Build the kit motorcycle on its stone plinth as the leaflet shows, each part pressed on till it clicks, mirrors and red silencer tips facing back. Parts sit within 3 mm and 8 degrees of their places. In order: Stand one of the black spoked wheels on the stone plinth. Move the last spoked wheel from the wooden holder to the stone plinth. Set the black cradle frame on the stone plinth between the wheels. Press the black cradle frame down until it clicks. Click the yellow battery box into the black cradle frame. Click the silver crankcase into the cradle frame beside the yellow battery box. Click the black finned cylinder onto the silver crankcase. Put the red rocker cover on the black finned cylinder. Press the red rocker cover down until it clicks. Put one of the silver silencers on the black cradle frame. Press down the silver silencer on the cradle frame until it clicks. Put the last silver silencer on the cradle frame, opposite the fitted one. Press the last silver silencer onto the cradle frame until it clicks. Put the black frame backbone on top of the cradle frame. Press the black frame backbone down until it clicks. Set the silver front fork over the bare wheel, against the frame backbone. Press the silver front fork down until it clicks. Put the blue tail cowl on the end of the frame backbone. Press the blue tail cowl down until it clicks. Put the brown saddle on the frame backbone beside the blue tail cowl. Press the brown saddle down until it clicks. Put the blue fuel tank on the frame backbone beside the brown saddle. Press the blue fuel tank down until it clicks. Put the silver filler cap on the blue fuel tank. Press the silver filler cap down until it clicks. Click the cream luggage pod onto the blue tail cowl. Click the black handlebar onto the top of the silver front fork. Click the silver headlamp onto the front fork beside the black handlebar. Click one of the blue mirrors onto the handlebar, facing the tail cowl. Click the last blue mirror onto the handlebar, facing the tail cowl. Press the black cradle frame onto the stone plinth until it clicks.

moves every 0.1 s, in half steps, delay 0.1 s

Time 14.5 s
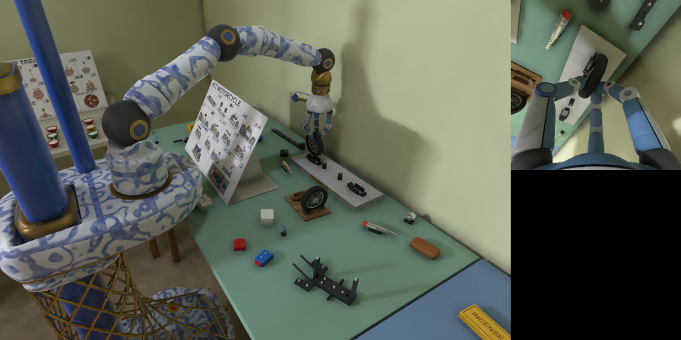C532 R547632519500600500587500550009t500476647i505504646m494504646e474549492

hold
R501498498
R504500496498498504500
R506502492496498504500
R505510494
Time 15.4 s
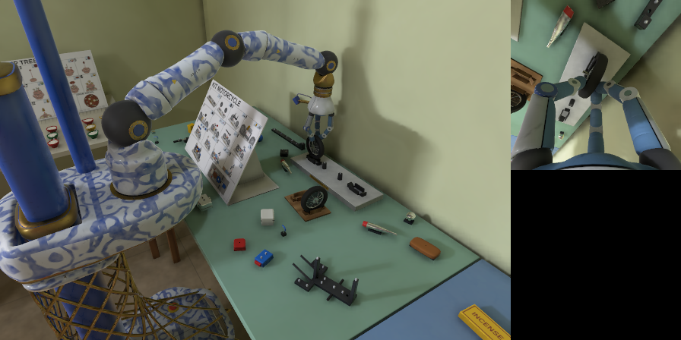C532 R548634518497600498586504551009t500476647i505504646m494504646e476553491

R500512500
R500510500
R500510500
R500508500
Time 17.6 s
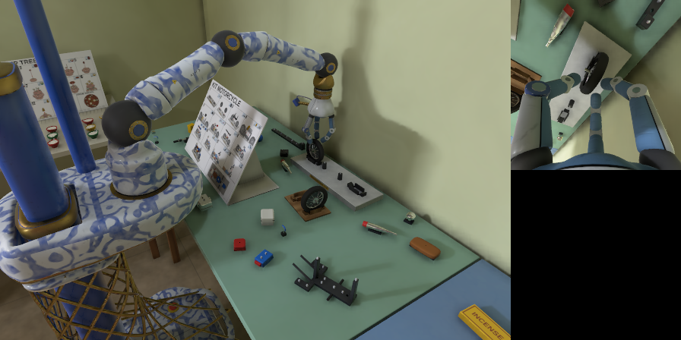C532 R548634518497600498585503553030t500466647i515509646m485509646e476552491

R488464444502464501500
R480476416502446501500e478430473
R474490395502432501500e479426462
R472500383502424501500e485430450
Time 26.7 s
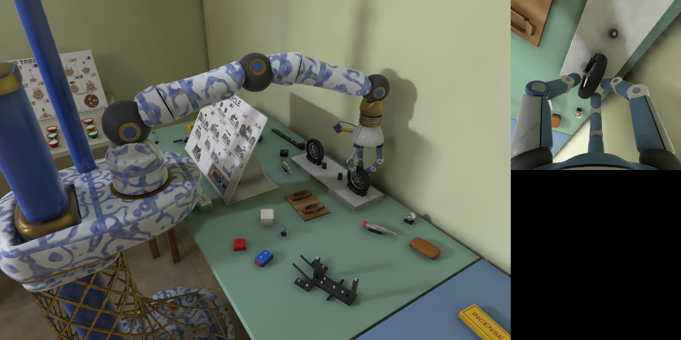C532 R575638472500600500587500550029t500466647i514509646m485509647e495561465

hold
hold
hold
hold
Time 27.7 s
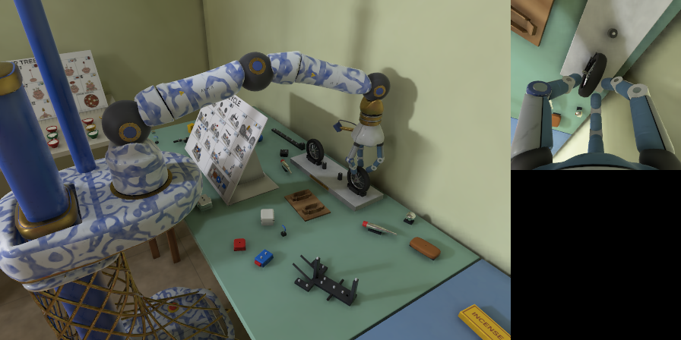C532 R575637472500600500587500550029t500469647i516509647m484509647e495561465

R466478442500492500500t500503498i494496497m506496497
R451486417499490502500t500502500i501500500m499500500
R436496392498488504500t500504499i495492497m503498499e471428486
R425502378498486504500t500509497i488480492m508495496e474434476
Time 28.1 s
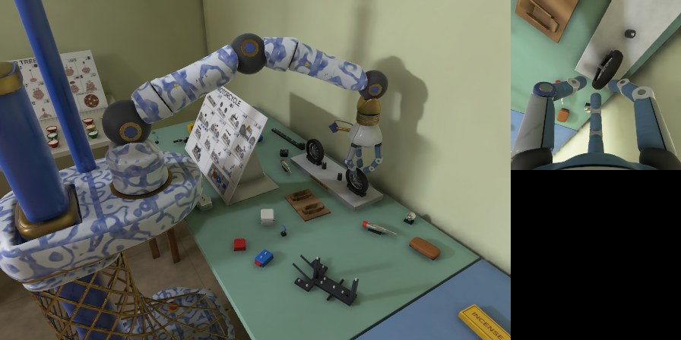C532 R567633458500600501583499555026t500477646i517516647m486508645e489544464

R427504379499484502500t500514494i481487489m516491491e479442466
R431506379499484502500t500513494i484490490m515491490e483450457
R432504377499486502500t500496503i510505505m490506504
R431504379499486502500m489508506
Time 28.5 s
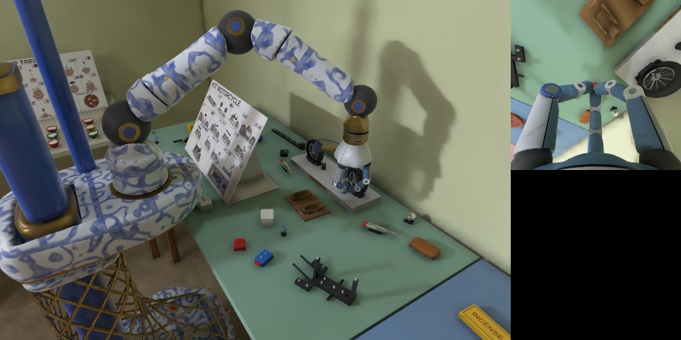C532 R555634436500600501578499563000t500489641i506502640m494502641e485535458

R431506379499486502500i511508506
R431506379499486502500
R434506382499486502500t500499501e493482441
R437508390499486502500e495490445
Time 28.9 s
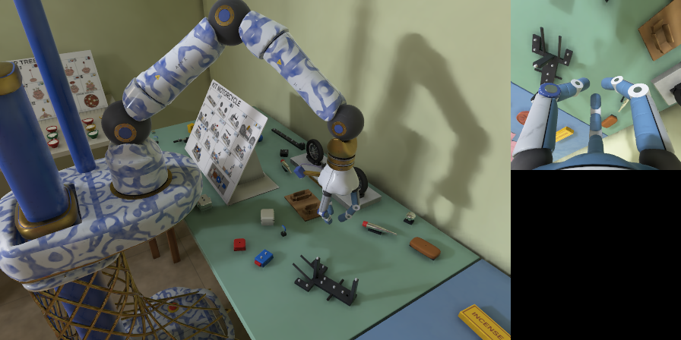C532 R540635410500600501571499571022t500481646i516509646m484509646e483527445

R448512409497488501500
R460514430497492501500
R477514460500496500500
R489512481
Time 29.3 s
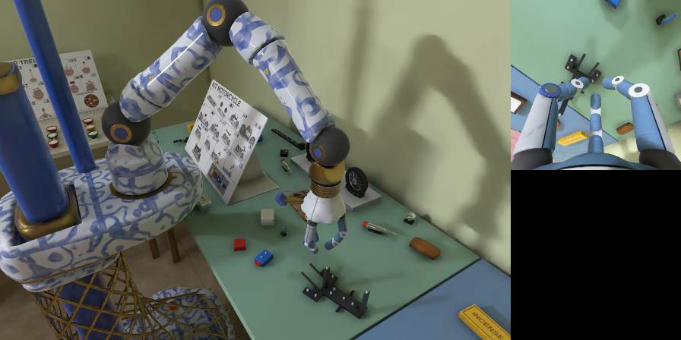C532 R529638389500600500564500577023t500480647i517510647m483509646e482526433

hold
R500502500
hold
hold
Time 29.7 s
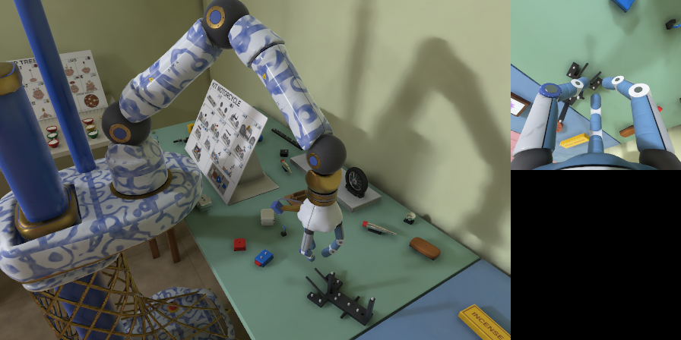C532 R528639388500600501564499577023t500480647i517510647m483509646e482526432

R505496494
R510492487497502501500
R519492474497506501500
R526494464498508499500
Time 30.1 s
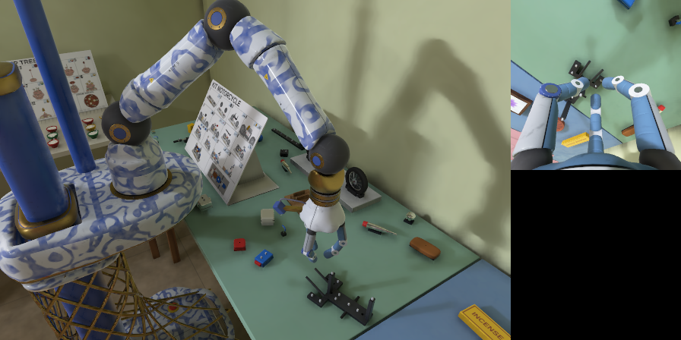C532 R530638385500600500565501576023t500480647i517510647m483509646e483528431

R527498457500508500500
R525502461500508500500
R516506475
R508506488498502499500
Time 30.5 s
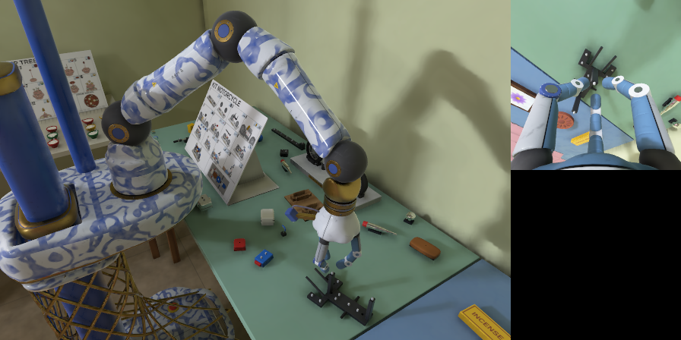C532 R535639378499600500569501572023t500480647i517510647m483509646e487533427

R502504496
hold
hold
hold
R500508500501500498500
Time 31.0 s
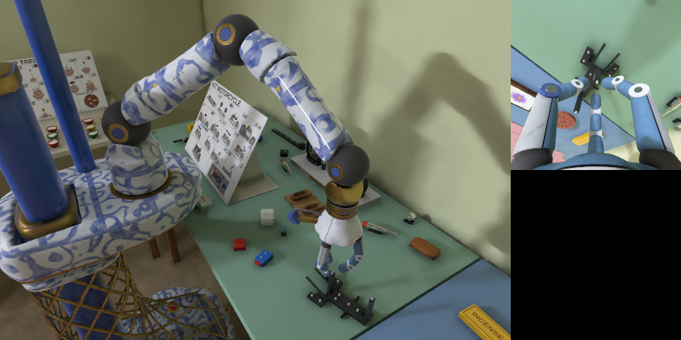C532 R536639377500600499569501572023t500480647i517510647m483509646e487533427

R500518500504502497500
R500532500
R500538500
R499532502e512518499
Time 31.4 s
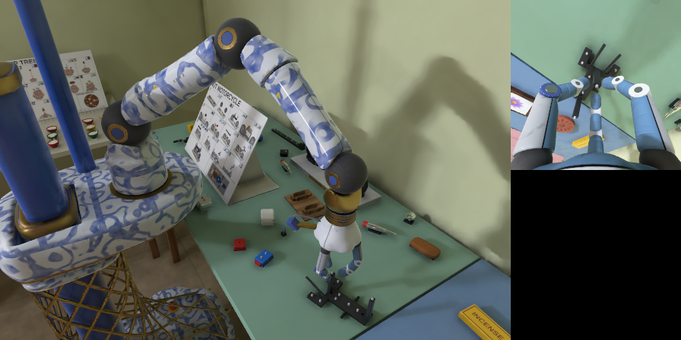C532 R536644378501600501570499571023t500480647i517510647m483509646e488535425

R500518500e508512502
Re504506502
hold
R500500500
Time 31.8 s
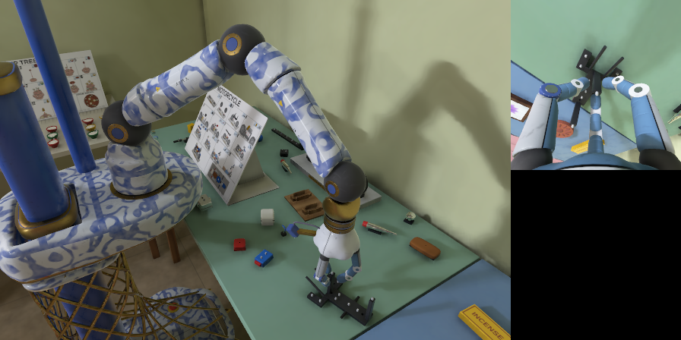C532 R536648378501600501570499571023t500480647i517510647m483509646e490538425

hold
Rt500503500i498499500m502499500
Rt500505500i496498500m504498500
Rt500505500i496497500
Rt500505500i496497500m504498500
Rt500505500i496497500m504498500
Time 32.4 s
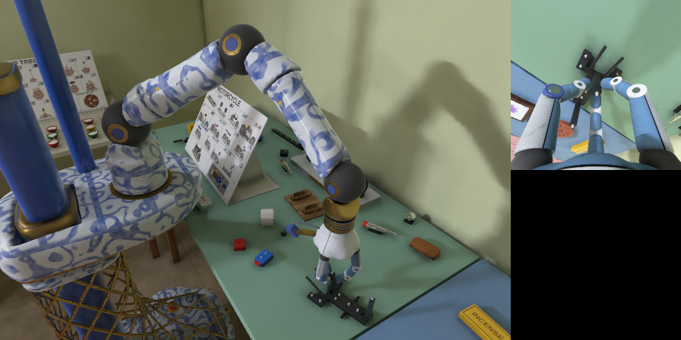C532 R536648378501600501570499571016t500484647i514508647m486508647e490538425

Rt500505500i495498500m504498500
Rt500505500i495498500m505498500
Rt500501500i499500500m505497500
Rt500504498i495497497m505497497
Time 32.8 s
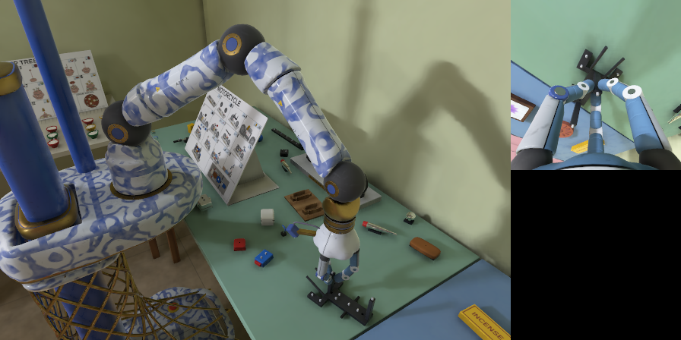C532 R536647377501600501570499571008t500489648i511506648m490506648e490538425

Rt500507496i490494494m509495494
Ri490494494
Rt500507496
Ri491495495
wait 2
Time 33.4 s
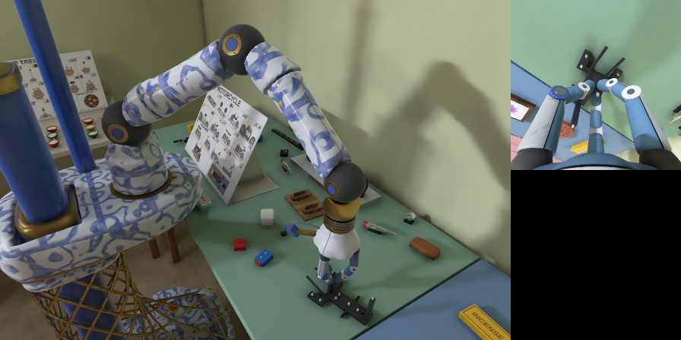C532 R536648378501600501570499571005t500490646i510505647m490505646e490538425

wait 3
R499494506
R501488516
R505480540500502500500
R508476563500504500500
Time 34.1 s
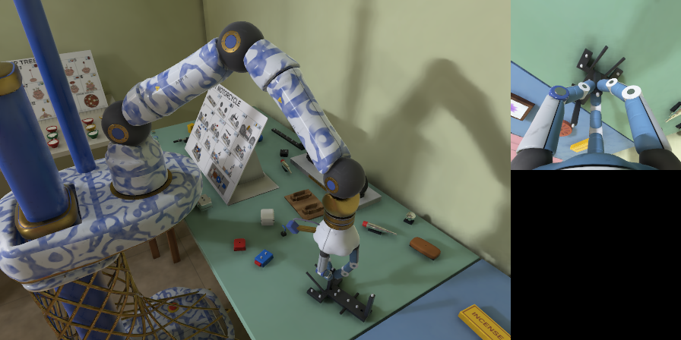C532 R536645381501600501570499571005t500490646i510505647m490505646e489536428

R511470589500506500500
R512468610500506500500
R515468622501506503500
R516468625501506503500e478480578
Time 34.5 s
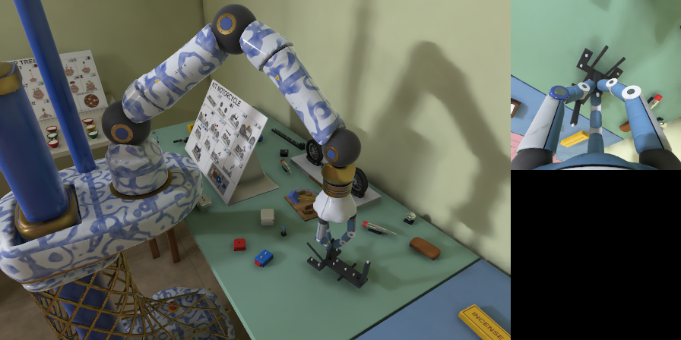C532 R538640400501600500573499568005t500491646i510505647m490505646e486530437

R517468623500508500500t500507497i489494494m510495494e477484577
R517468623500508500500t500508496i489494493m511494493
R519466624502508501500
R519466624502506501500i488493493m512494493
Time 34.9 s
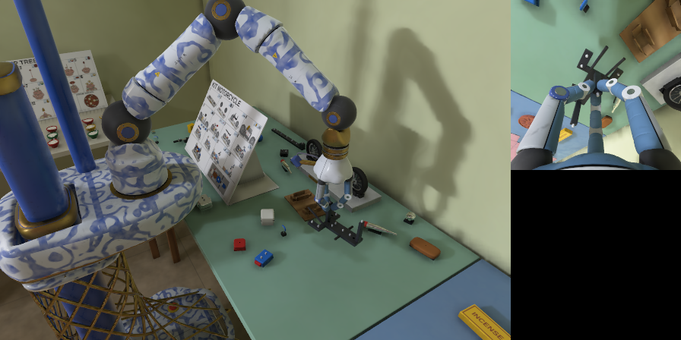C532 R542632429500600500577499564005t500491646i510505646m490505646e479526456

R516468625500506500500t500509495
R518468626501508498500
R519468624502508501500i488494493e479508554
R519466624502508501500e484514552
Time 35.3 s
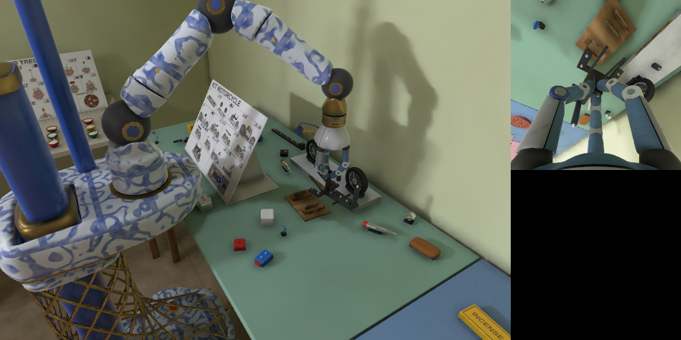C532 R545625456501600500580499559004t500491646i510505646m491505646e474526468

R518468626500508500500e486516549
R518468626501506498500e488520543
R517468623503506499500e494526541
R518470621503508499500
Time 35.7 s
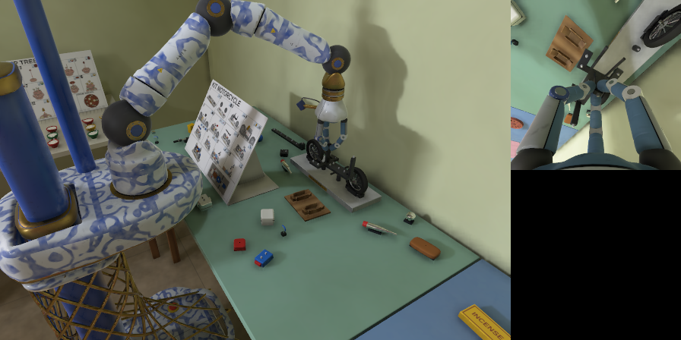C532 R549618482501600500583499555004t500491646i510505646m491505646e471530478

R516484612
R514504597502506501500
R509534571
R505560545
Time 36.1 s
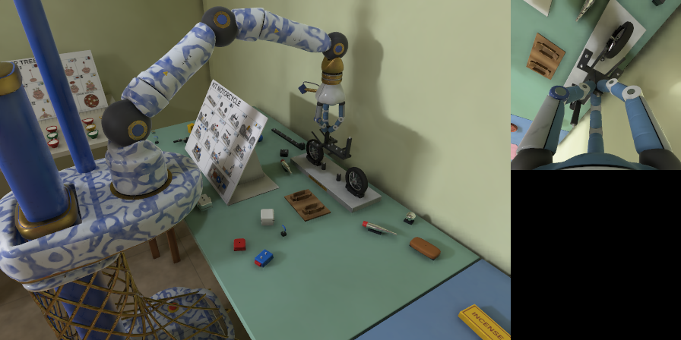C532 R551619502500600500586500551004t500491646i510505646m491505646e474539484

R503572521501502498500
R501570507
R500550500501500498500
R501528498
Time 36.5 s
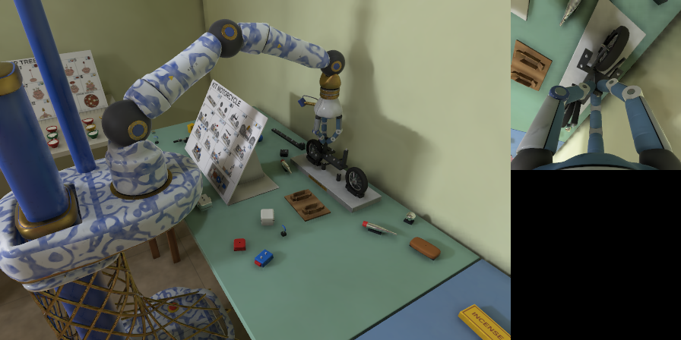C532 R552633505500600500586500551004t500491646i510505646m491505646e476546487

hold
hold
hold
R498502499497500496500
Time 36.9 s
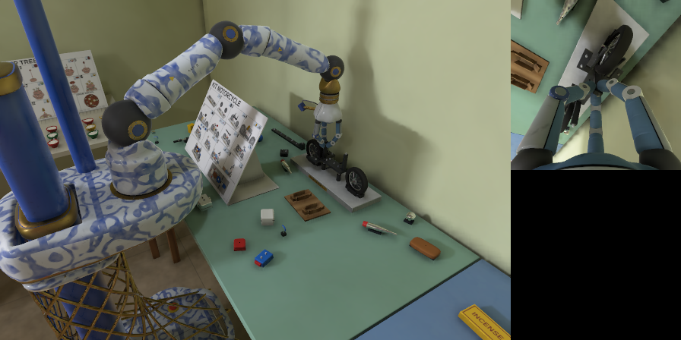C532 R552634505501600501586499551004t500491646i510505646m491505646e476546487

R498506499495500496500
R498508499
R499510497498500499500
R501510498
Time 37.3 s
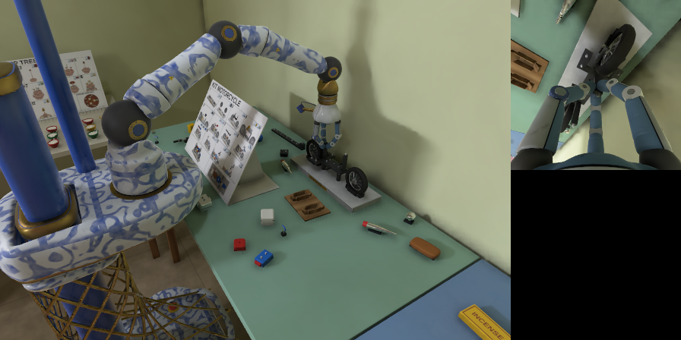C532 R552636505503600499586498551004t500491646i510505646m491505646e475546488

R500508500
R500508500
R500510500t500507497
R500512500
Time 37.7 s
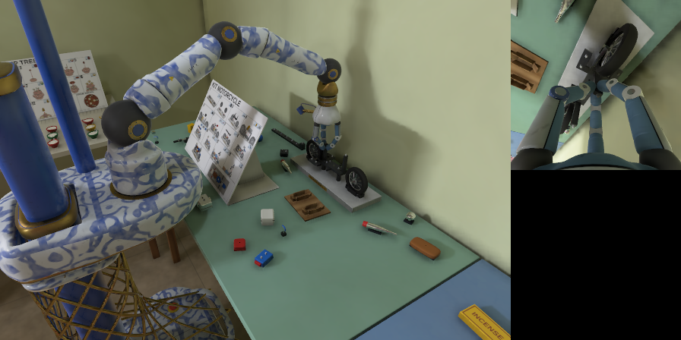C532 R552636505503600499586498551004t500491646i509505646m491505646e475547488

R498514499
R498514499
hold
hold
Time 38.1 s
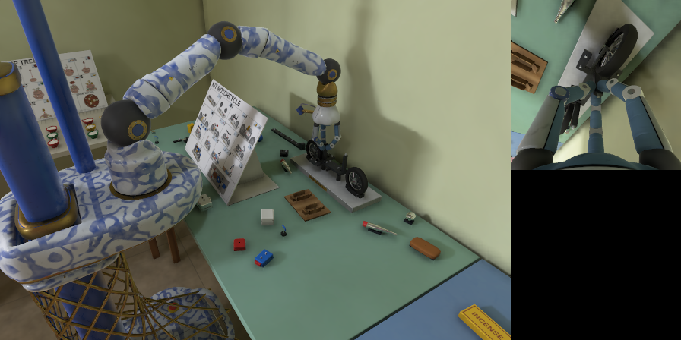C532 R552637505503600499586498551004t500491646i509505646m491505646e475547488

R501508498
R501502498
R501496498
R500492500
hold
